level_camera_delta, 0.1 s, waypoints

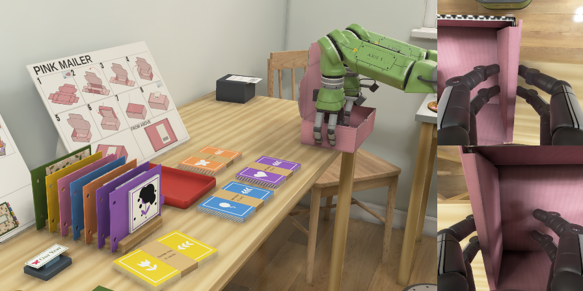R 396 480 1557, 1 100 3, -45 3 -89, 63, tips 19 -38 146, 18 41 146, -18 39 146, -18 -38 146. L 310 471 1375, 4 100 6, -46 7 -89, 22, tips 18 16 144, 18 -22 145, -18 -22 145, -18 15 144. Base. Camera 1278, 1 34 94, 100 -2 0

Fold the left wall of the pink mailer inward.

R502507500502501498508t500500500i500507501m500495500r500500500 L498499498505500498484t500497499i500512496m500510497r500492497 B500500500
